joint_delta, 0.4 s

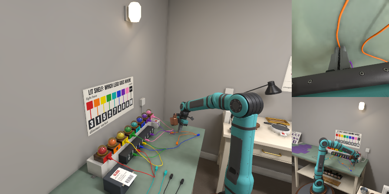R joints 31 1 115 13 65 -96, 573 -250 14, 10 18 -98, -87 50 0, 2. Camera 6 828 681, 64 -71 -29, -74 -67 1

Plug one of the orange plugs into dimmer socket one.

R535511483503520421498
